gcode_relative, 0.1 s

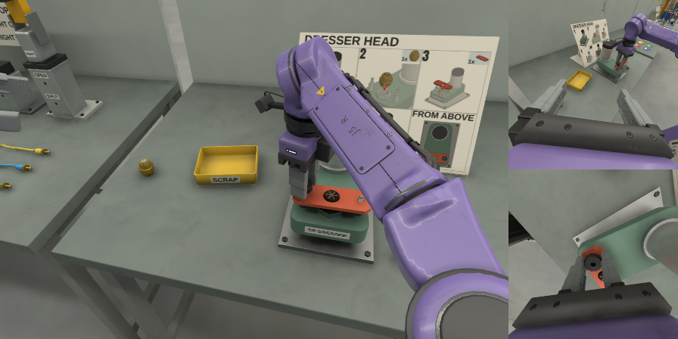R 482 -361 986, 0 0 -100, 91 -41 0, 31. L 427 70 1171, 48 -79 -38, -87 -50 -5, 94. Base. Camera 71 -366 1391, 73 16 -67, 16 -98 -7

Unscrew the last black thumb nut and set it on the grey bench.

T1 G91 G1 X0.4 Y0.2 Z0.1 A0.0 B0.0 C12.9 S24.8
